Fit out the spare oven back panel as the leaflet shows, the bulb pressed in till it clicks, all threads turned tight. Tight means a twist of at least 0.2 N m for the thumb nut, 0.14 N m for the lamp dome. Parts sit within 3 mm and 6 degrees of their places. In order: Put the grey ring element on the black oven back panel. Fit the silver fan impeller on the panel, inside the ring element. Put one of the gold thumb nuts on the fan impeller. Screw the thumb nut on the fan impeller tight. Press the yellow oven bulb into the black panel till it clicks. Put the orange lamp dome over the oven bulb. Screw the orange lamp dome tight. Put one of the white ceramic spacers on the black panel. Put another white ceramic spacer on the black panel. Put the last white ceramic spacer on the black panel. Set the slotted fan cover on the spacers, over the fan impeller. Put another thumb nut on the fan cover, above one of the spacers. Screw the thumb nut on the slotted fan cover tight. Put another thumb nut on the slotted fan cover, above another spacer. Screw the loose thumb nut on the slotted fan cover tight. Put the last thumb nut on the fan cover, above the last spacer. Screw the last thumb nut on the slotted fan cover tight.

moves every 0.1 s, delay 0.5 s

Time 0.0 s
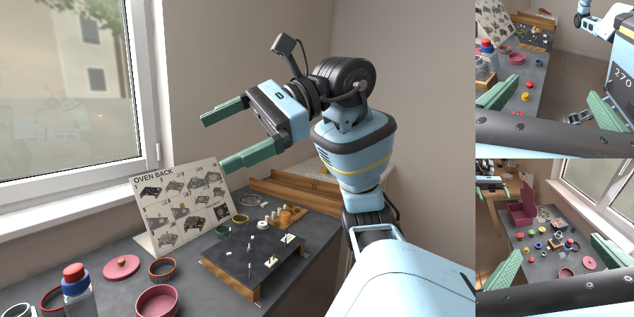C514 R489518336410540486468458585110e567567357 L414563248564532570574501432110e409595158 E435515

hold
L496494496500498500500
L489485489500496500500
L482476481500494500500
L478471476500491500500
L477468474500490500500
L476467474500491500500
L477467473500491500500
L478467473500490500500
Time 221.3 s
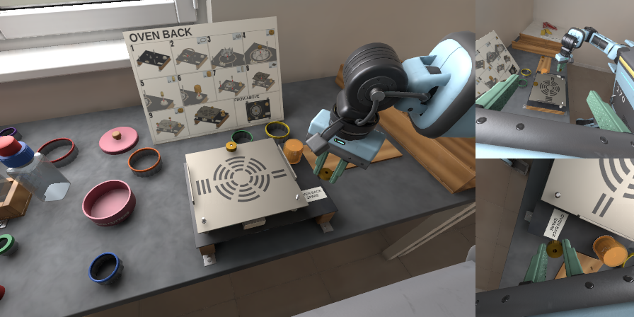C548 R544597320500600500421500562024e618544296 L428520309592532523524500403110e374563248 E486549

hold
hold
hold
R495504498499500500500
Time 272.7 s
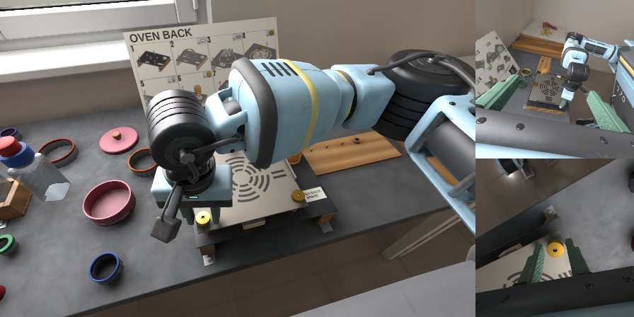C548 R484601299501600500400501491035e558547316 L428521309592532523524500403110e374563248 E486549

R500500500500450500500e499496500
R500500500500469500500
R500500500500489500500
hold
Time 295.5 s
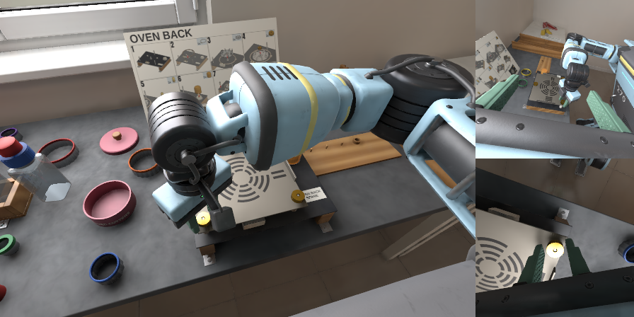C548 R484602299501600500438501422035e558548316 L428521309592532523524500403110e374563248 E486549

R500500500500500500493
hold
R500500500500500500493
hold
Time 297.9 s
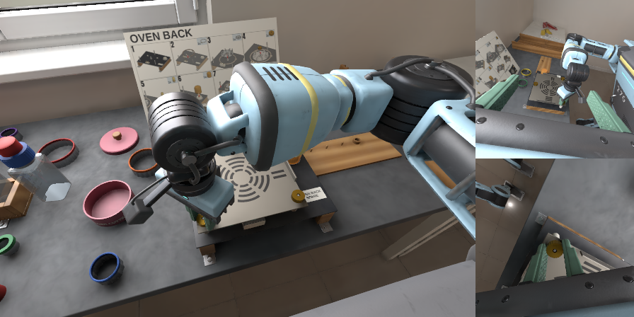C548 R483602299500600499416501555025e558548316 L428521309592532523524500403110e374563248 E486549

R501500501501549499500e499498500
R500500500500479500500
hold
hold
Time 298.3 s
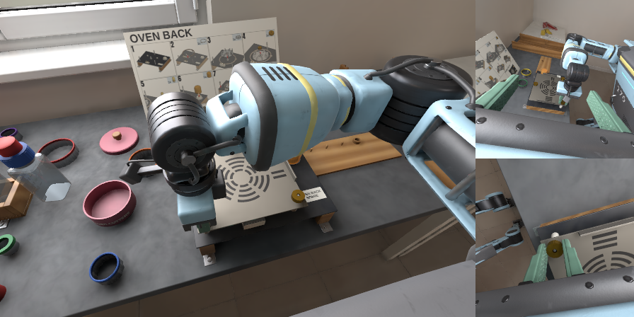C548 R483602299501600500491500600025e558549316 L428521309592532523524500403110e374563248 E486549

hold
hold
R499500500500507501500
R499500500500515501500
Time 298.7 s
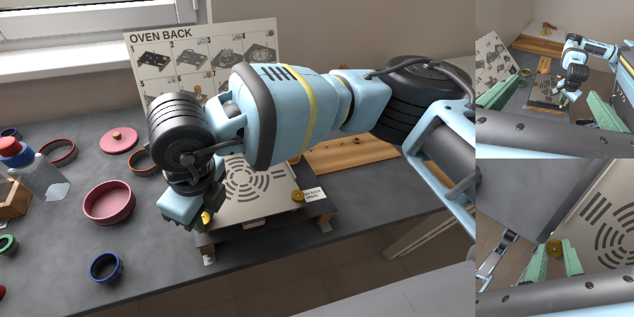C548 R484602299501600500534499594024e558548316 L428521309592532523524500403110e374563248 E486549

R500500500500517500500
R500500500500516500500
R500500500500510500500
hold
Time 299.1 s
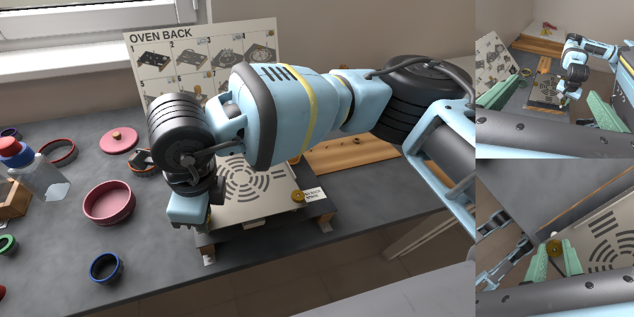C548 R484602299501600500512500599024e558548316 L428521309592532523524500403110e374563248 E486549

hold
R500500500500508500490
R500500500500515500500
R500500500500517500500
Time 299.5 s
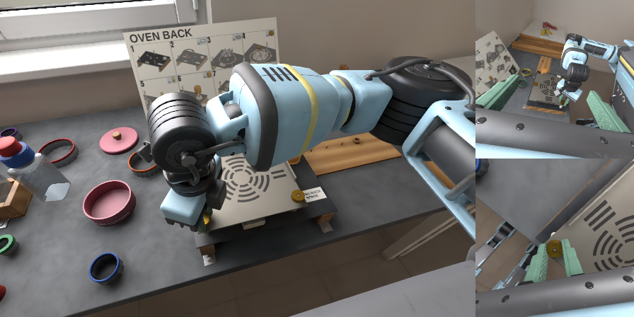C548 R483602299501600500534500594023e558549316 L428521309592532523524500403110e374563248 E486549

R500500500500516500500
R500500500500511500500
hold
hold
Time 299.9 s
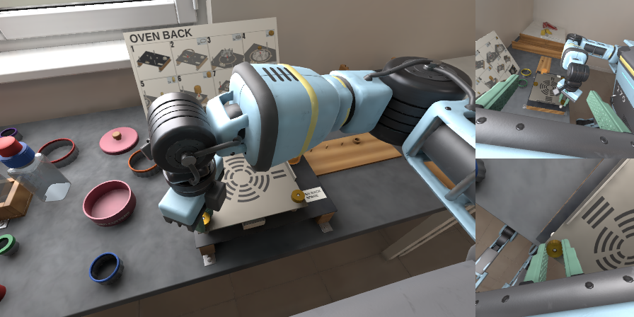C548 R483602299501600500541500591023e558549316 L428521309592532523524500403110e374563248 E486549

R500500500500501500513
hold
hold
hold
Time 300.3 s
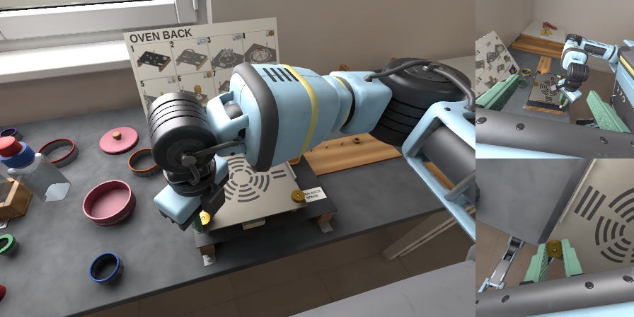C548 R484602299501600500558500582023e558549316 L428521309592532523524500403110e374563248 E486549

hold
hold
R503485502
R506471505500500500505
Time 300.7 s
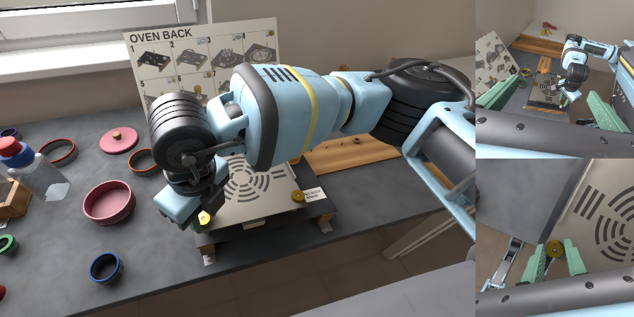C548 R484602299501600500559500581036e558549316 L428521309592532523524500403110e374563248 E486549

R509471509503497505500
R511478511505495511505
R513481514506494515500
R513481515507493516505
R514480515507492516500
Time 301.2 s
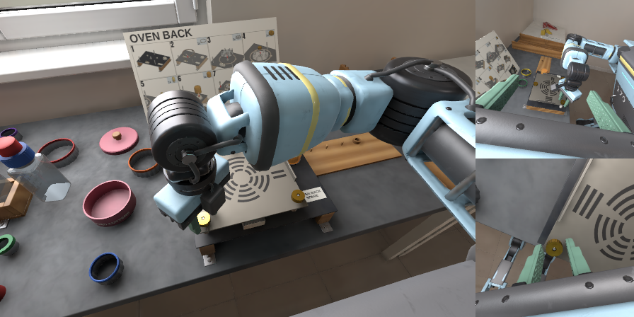C548 R484601299501600500560500580036e558548316 L428521309592532523524500403110e374563248 E486549

R516479516507492515505
R517478517507493515500
R517478516507493516506
R517478516507493516500
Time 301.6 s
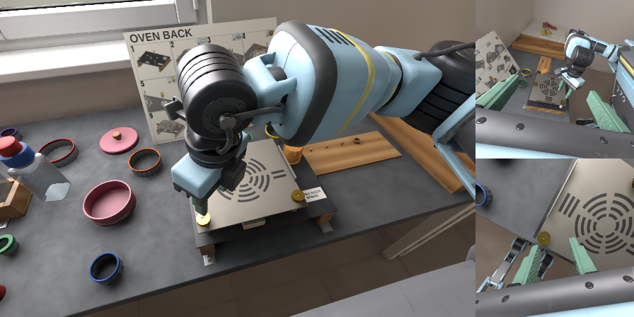C548 R489588304486599506554502584046e571544316 L428521309592532523524500403110e374563248 E486549

R517477516507493516500e542504478
R516477516507493516500e540503476
R516478515507493515508
R514481512506494512500
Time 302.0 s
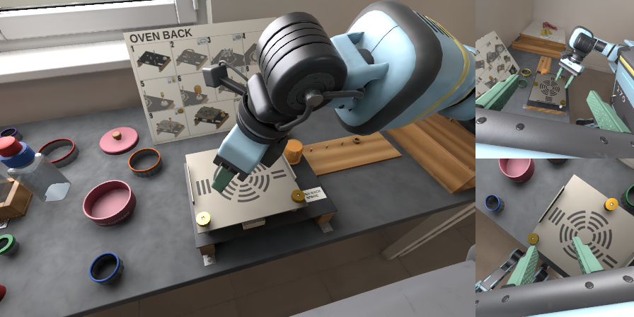C548 R496579311462592514543504590056e591546311 L428521309592532523524500403110e374563248 E486549

R510486509504496509500
R505493505502498505500
R501498502
hold
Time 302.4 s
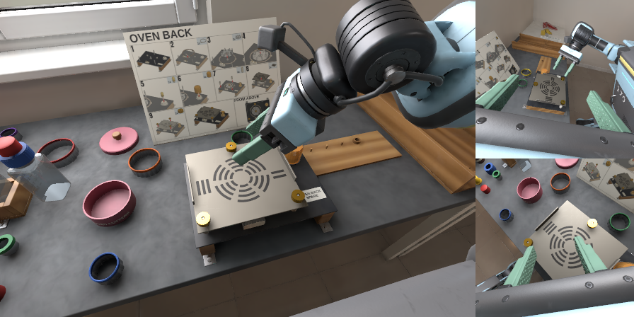C548 R503569318440578519532502595062e610548302 L428521309592532523524500403110e374563248 E486549

hold
hold
hold
hold
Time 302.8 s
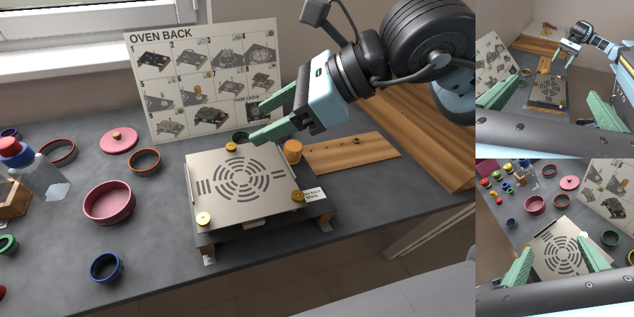C548 R508563322429567519526500597070e618549295 L428521309592532523524500403110e374563248 E486549

hold
hold
hold
hold
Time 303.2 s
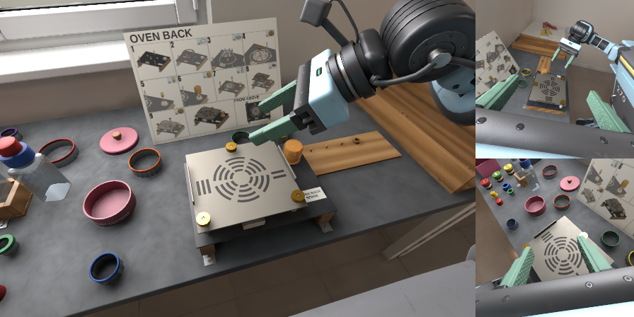C548 R508563322429567519526500597070e618549295 L428521309592532523524500403110e374563248 E486549

hold
hold
hold
hold
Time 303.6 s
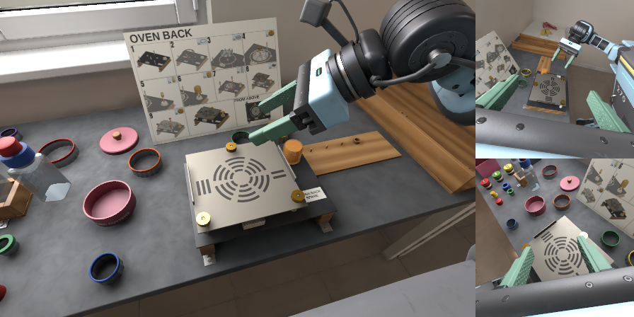C548 R508563322429567519526500597070e618549295 L428521309592532523524500403110e374563248 E486549

done
